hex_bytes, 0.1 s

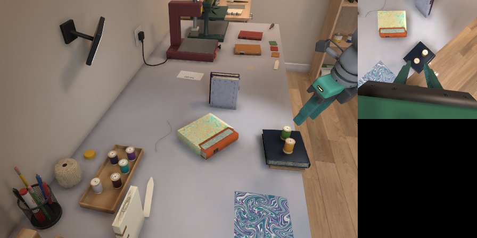R 346 465 579, -16 94 30, 89 0 45, 46. Camera 658, -2 62 78, 100 4 0

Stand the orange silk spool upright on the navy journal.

8058007F1800800800A4E
